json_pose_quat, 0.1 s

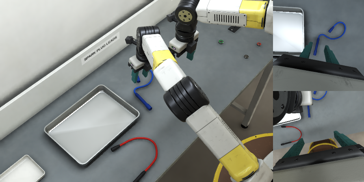R 585 -34 303, 0 0 -100, 0 -100 0, 110. L 745 8 146, 15 -3 -99, -18 -98 0, 44. Camera 82 774 1318, 41 -47 -78, -74 -68 1
{"right": {"position": [0.585, -0.034, 0.303], "rotation": [0.000, 1.000, 0.000, -0.001], "gripper": 0.110}, "left": {"position": [0.745, 0.008, 0.146], "rotation": [0.006, 0.993, -0.091, 0.078], "gripper": 0.044}}

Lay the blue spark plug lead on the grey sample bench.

{"done": true}
